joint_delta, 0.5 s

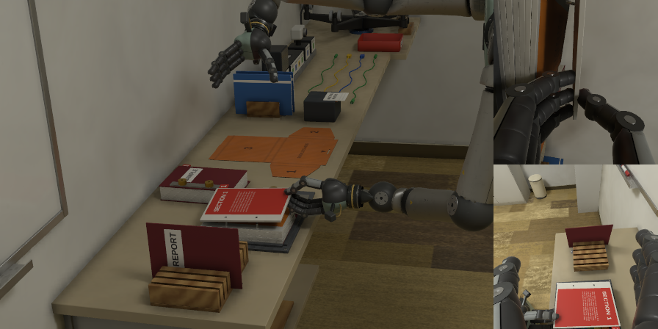R joints 86 16 -68 55 -63 32 137, 689 78 410, 1 88 -48, 100 -1 -1, 126, tips 0 -75 145, 23 74 147, 0 74 147, -23 74 147. L joints 11 13 -66 82 60 -8 -152, 593 49 91, 100 -2 -4, 4 13 99, 0, tips 0 9 144, 23 -8 145, 0 -7 146, -23 -7 146. Torso joints 797. Base. Camera 157 1902 956, 26 -89 -38, -96 -26 -6

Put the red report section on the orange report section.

Ri500500500m500500500r500500500 L498494500477499514513500t500471481i500515493m500517492r500515492 B500500500
